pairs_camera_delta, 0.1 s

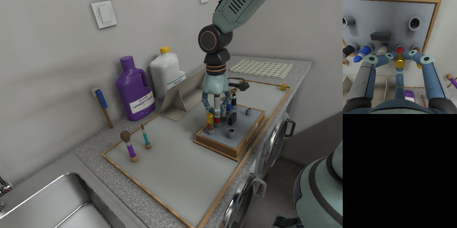R 161 -7 633, 15 83 54, -92 32 -22, 14, tips 0 -15 145, 13 7 145, -13 7 144. Base. Camera 475, -15 -82 -55

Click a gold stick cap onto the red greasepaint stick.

position x=+0 y=-2 z=-2 rotation rx=-0.2 ry=+0.1 rz=-0.2 grip=+4 thumb thumb_x=+0 thumb_y=+25 thumb_z=-15 index index_x=-31 index_y=-18 index_z=-25 middle middle_x=+30 middle_y=-17 middle_z=-24
